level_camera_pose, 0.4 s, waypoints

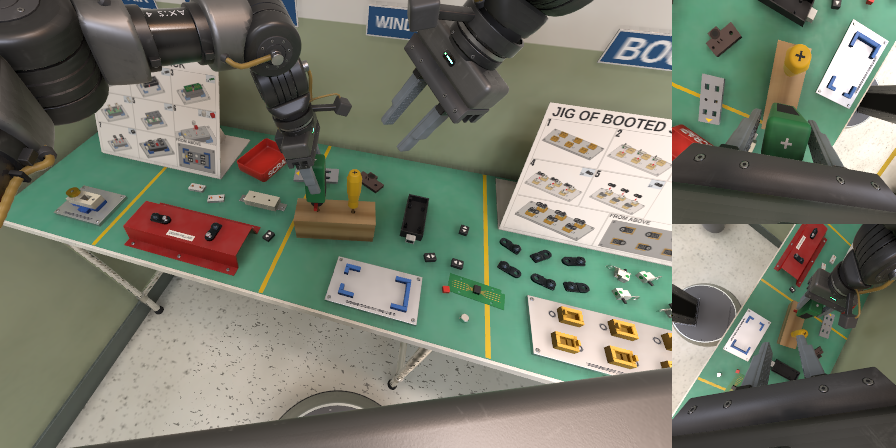R 86 239 340, -45 88 12, -43 -33 84, 35. L -41 424 444, 22 98 -1, -7 0 -100, 62. Base. Head -6 53. Camera 607, 0 80 60, 100 0 0
R522560335455588512457467584035 L490606361522598499493500400062 B500500500 E500500

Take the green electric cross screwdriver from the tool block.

L490606361522598499493500400032
